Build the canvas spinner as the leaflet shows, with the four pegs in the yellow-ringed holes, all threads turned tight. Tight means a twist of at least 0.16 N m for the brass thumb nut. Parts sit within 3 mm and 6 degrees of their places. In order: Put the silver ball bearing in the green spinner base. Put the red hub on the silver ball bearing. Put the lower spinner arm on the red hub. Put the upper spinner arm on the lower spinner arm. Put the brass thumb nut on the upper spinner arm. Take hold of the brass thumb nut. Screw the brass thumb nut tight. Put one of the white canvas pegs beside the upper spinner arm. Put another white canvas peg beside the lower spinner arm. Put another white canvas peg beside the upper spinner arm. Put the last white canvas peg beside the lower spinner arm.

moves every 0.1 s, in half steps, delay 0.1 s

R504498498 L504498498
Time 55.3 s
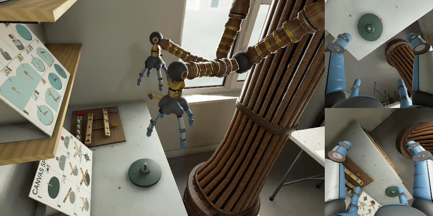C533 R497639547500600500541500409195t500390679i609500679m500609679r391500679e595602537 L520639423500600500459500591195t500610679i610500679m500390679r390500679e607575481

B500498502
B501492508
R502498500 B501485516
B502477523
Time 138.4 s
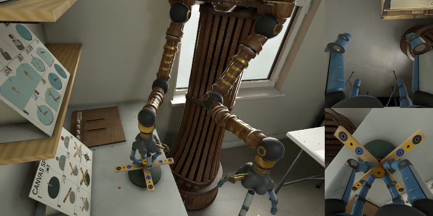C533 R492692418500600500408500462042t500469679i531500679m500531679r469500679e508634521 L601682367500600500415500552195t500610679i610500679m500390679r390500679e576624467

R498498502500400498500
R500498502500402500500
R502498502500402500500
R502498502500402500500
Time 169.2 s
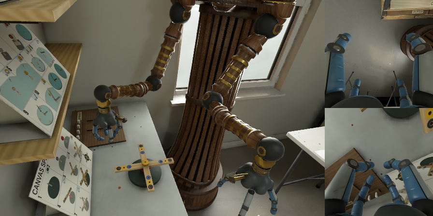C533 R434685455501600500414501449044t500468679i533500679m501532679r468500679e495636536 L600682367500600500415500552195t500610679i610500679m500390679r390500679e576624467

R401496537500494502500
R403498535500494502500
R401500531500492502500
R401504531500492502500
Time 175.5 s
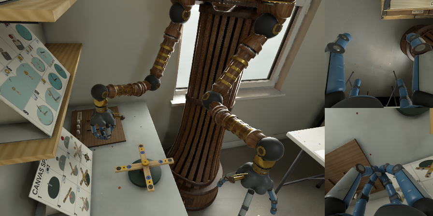C533 R434685454499600500422500438011t500486678i514500678m500517678r484500679e496636536 L600682367500600500415500552195t500610679i610500679m500390679r390500679e576624467

R601498468
R601500468
R601500468
R601498468e518504495
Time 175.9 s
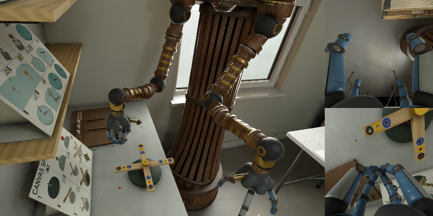C533 R457685447499600500422500438011t500486678i514500678m500517678r484500679e504639536 L600682367500600500415500552195t500610679i610500679m500390679r390500679e576624467

R601498468e515502493
R599498467i489501494r512499494
R601500468
R601500468
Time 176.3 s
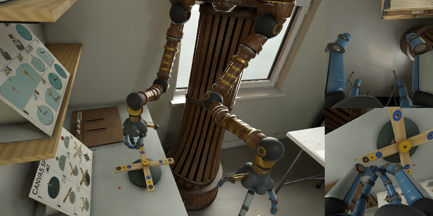C533 R479685439499600501422500438011t500486678i514500678m500517678r484500679e509640535 L600682367500600500415500552195t500610679i610500679m500390679r390500679e576624467

R601498468
R599498467
R597500469
R584500474
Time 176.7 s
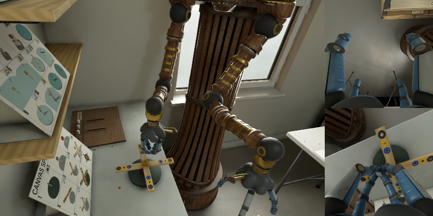C533 R501685431499600501422500438011t500486678i514500678m500517678r484500679e513639531 L601682367500600500415500552195t500610679i610500679m500390679r390500679e576624467

R570500479
R547502486
R527502494
R510500499
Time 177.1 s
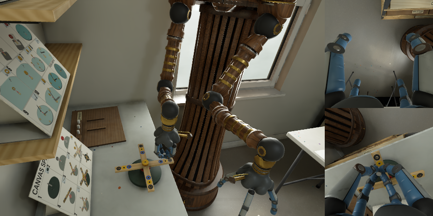C533 R517686426499600501422500438011t500486678i514500678m500517678r484500679e515638527 L601682366500600500415500552195t500610679i610500679m500390679r390500679e576624467

R502498502498500498500
hold
hold
hold
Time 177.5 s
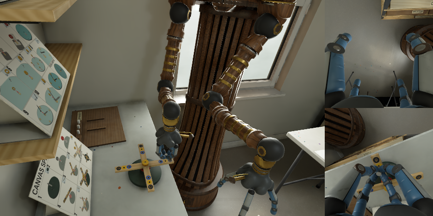C533 R519686425500600500422500438011t500486678i514500678m500517678r484500679e516638527 L601682366500600500415500552195t500610679i610500679m500390679r390500679e576624467

hold
hold
R498500504
R496500504
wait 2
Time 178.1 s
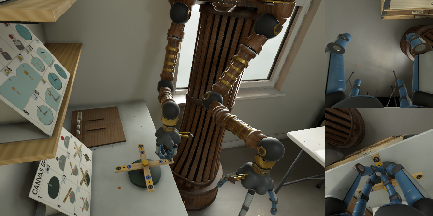C533 R518686425500600500422500438011t500486678i514500678m500517678r484500679e516638527 L601682366500600500415500552195t500610679i610500679m500390679r390500679e576624467

hold
R502500502
R504504502
R504508502
R500510502
R500510502t500506497m499488494r513499493
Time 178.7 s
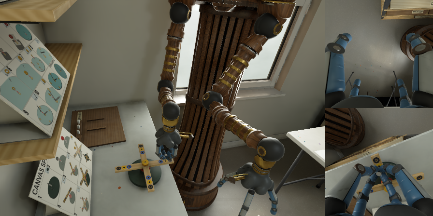C533 R519687425500600500422500438011t500486678i514500678m500517678r484500679e516638527 L601682366500600500415500552195t500610679i610500679m500390679r390500679e576624467

R500510502
R500510502
R500510504
R500508502
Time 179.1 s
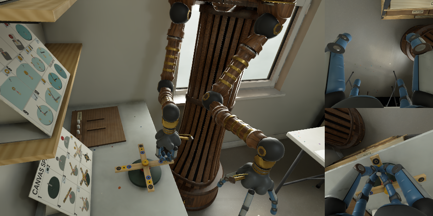C533 R518690425500600500422501438011t500486678i514500678m500516678r484500679e516638528 L601682366500600500415500552195t500610679i610500679m500390679r390500679e576624467

R500508502
R500510502
hold
hold
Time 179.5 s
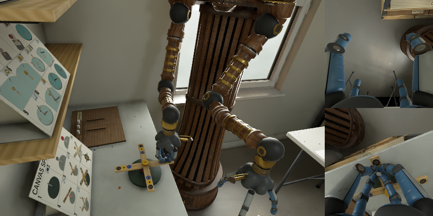C533 R518692425500600500422500438011t500486678i514500678m500516678r484500679e516639528 L601682366500600500415500552195t500610679i610500679m500390679r390500679e576624467

hold
R500500504500498500500i490501495m499490495r512500494
Rt500503499i495501498m500496498r505500498
R500500502500496500500t500499500i501500500m500501500r499500500
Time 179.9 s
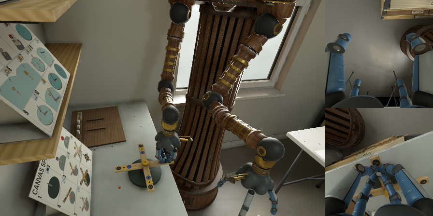C533 R518692425500600500422501437011t500486678i515500678m500516679r484500679e516639528 L601682366500600500415500552195t500610679i610500679m500390679r390500679e576624467

Rt500499500
R500498502500496500500t500498499i502500499m500501499r498500499
Rt500498499i502500499m500502499r498500499
R500496502t500496500i504500500m500504500r496500500
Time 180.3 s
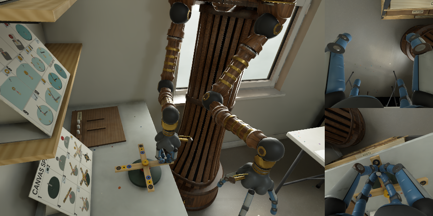C533 R518692425500600500424501435015t500484678i516500678m500518678r482500679e516639528 L601682366500600500415500552195t500610679i610500679m500390679r390500679e576624467

R502492502t500490500i510500500m500510500r491500500
R502480502t500491501i509500501m500507501
R496470504
R479470510r498500501
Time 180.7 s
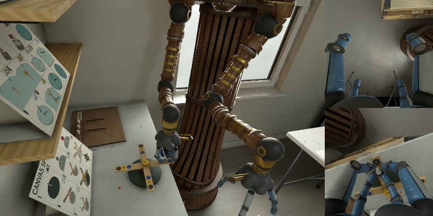C533 R518690425500600500424501435032t500474679i525500678m500526679r474500678e516639528 L601682366500600500415500552195t500610679i610500679m500390679r390500679e576624467

R458476519
R433486531
R413492540
R404496543
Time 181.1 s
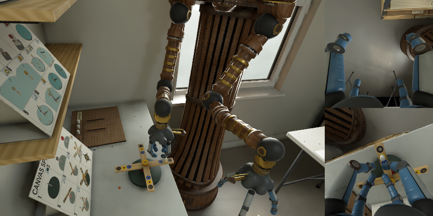C533 R507685430501600500424501435033t500473679i526500679m500526679r473500679e515639531 L601682366500600500415500552195t500610679i610500679m500390679r390500679e576624467

R404498543e480504523
R406500543500498502500
R405500541
R405498541
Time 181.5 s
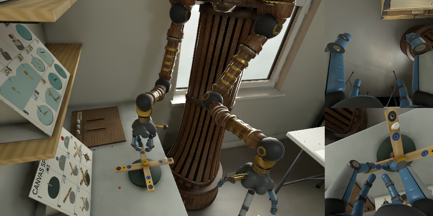C533 R485685440501600500425500434033t500473679i526500679m500526679r473500679e512641537 L600682367500600500415500552195t500610679i610500679m500390679r390500679e576624467

R407498541
R406498543
R404498543
R405498541
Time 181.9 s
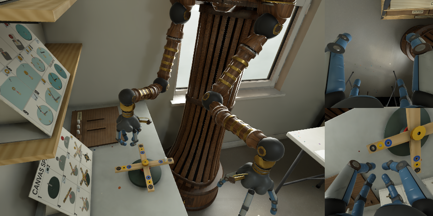C533 R464685449501600500425500434033t500473679i526500679m500526679r473500679e509641540 L600682367500600500415500552195t500610679i610500679m500390679r390500679e576624467

R407498541
R407498541
R406500543
R407498541
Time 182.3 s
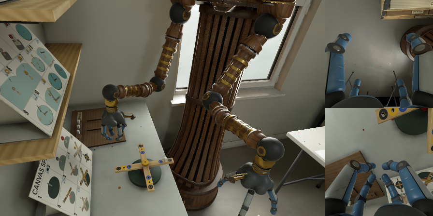C533 R442685458501600500425500434033t500473679i526500679m500526679r473500679e503639540 L600682367500600500415500552195t500610679i610500679m500390679r390500679e576624467

R407498541
R407496541e450482500
R408496543
R406498543
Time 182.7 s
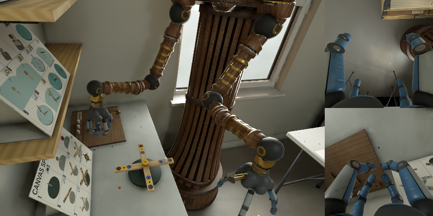C533 R421685467501600500425500434033t500473679i526500679m500526679r473500679e494636540 L600682367500600500415500552195t500610679i610500679m500390679r390500679e576624467

R409498541
R409498541
R407502541
R409508539
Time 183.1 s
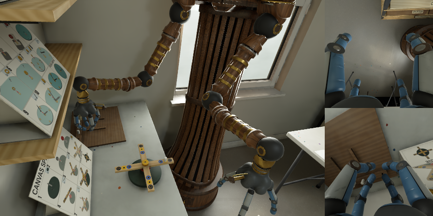C533 R400686476501600500425501434033t500473679i526500679m500526679r473500679e482632540 L600682367500600500415500552195t500610679i610500679m500390679r390500679e576624467

R415514538
R431524531
R450530524
R475526512
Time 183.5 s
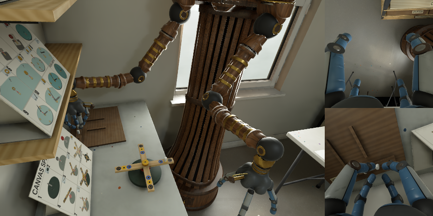C533 R382691484501600500425501434033t500473679i526500679m500526679r473500679e471625540 L600681367500600500415500552195t500610679i610500679m500390679r390500679e576624467

R494518506
R502510500
R504502500
hold
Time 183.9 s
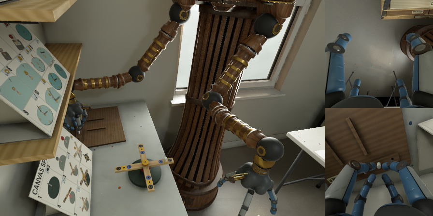C533 R379695485500600500425500434033t500473679i526500679m500526679r473500679e469623540 L600682367500600500415500552195t500610679i610500679m500390679r390500679e576624467

hold
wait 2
R506496500
R506496498
hold
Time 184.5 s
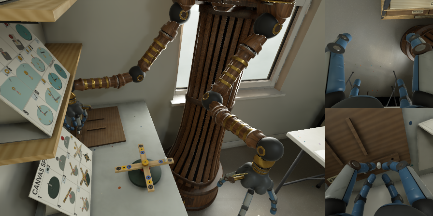C533 R380695485500600500425500434033t500473679i526500679m500526679r473500679e469624540 L600682367500600500415500552195t500610679i610500679m500390679r390500679e576624467

R504498500
hold
hold
R502506502
R504518502
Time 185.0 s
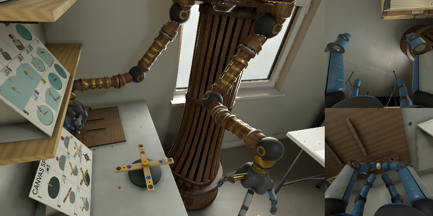C533 R380695485500600500425500434033t500473679i526500679m500526679r473500679e469624540 L600682367500600500415500552195t500610679i610500679m500390679r390500679e576624467

R504528500
R504534500
R502528502
R502516502
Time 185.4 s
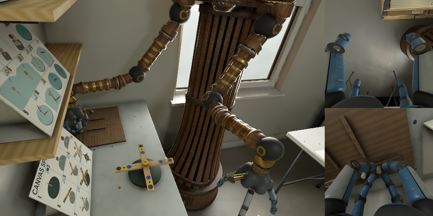C533 R380702485500600500425500434033t500473679i526500679m500526679r473500679e469624539 L600682367500600500415500552195t500610679i610500679m500390679r390500679e576624467

hold
R504498500
hold
hold
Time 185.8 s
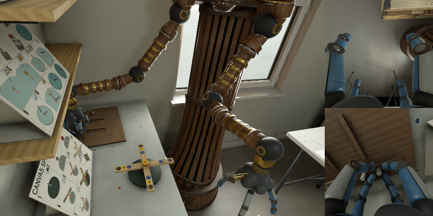C533 R380704485500600500425500434033t500473679i526500679m500526679r473500679e469624539 L600681367500600500415500552195t500610679i610500679m500390679r390500679e576624467

Rt500503500i497500500m500497500r504500500
R502496500500498500500t500505500i495500500m500495500r506500500
Rt500505500m500494500r506500500
R504498500500502500500t500505500i495500500m500494500r506500500
R504498500500504500500t500505500i495500500m500494500r506500500
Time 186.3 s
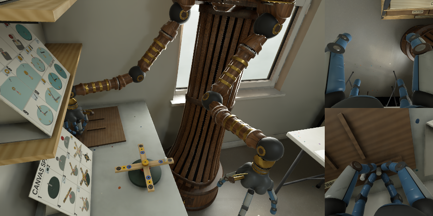C533 R380704485500600500425500434025t500478679i523500679m500523679r478500680e469624539 L600682367500600500415500552195t500610679i610500679m500390679r390500679e576624467

Rt500505500i495500500m500494500r507500499
Rt500506500i494500500m500494500r507500499
Rt500505499i494500499m500494499r507500499
R502496502500498500500t500502499i498500499m500497498r503500499
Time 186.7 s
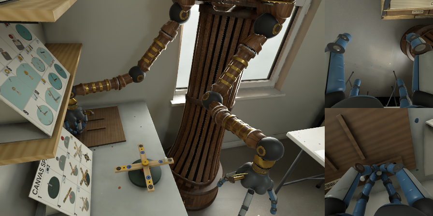C533 R380704485500600500424500435014t500483679i518500679m500517680r484500680e469624539 L600682367500600500415500552195t500610679i610500679m500390679r390500679e576624467

Rt500504497i494500496m500492495r507500495
Rt500507495i489500493m500488492r511500492
R504498500t500509495i487500493m500487493r513500492
R504494500
